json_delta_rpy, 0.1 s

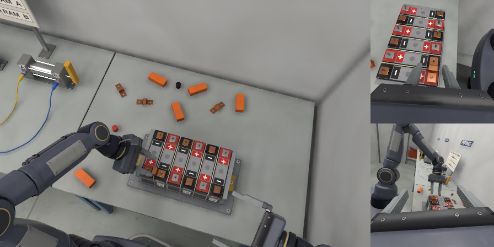R 305 -122 382, 4 99 -14, 92 2 38, 110. L 387 143 195, 15 -64 -75, -97 -23 0, 44. Base. Camera 164 -43 1099, 41 15 -90, 42 -91 4

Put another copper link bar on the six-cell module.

{"left": {"position": {"x": 1.5, "y": 13.1, "z": 1.7}, "rotation": {"roll": 1.0, "pitch": 0.2, "yaw": 3.7}}}
